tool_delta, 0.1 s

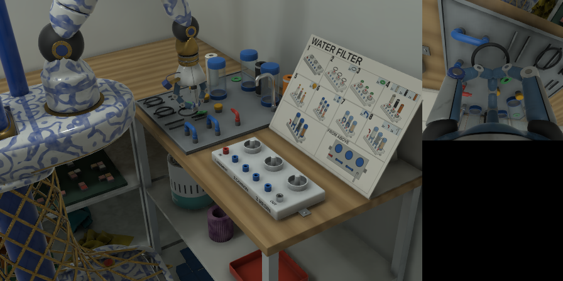R -96 708 1351, 0 100 2, -27 -2 96, 2, tips 0 -7 133, 7 3 133, -10 6 133. Base. Camera 782, -3 52 85, 100 6 0

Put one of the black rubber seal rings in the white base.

R472459482499499500498t500503498i496499498m505498496 B500500500
